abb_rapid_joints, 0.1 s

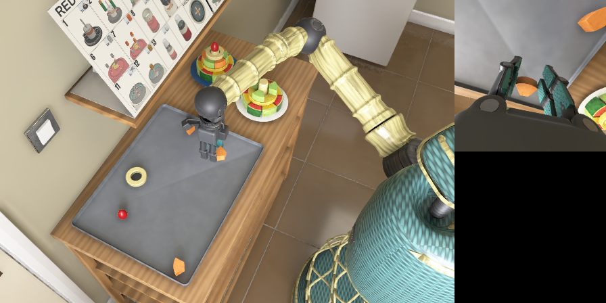R joints 112 42 89 106 -71 -99 -107, 678 -128 935, 1 -2 -100, -14 -99 2, 43. Torso joints 380. Camera 481 570 2036, 11 -53 -84, -97 -22 1
MoveAbsJ [112.3,41.8,89.0,106.2,-70.7,-99.2,-106.5], vmax, fine, tool0;
g_MoveTo 42.8;
Set_torso [379.6];

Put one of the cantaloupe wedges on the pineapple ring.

MoveAbsJ [115.0,45.5,88.1,107.4,-68.9,-100.6,-99.3], vmax, fine, tool0;
g_MoveTo 40.9;
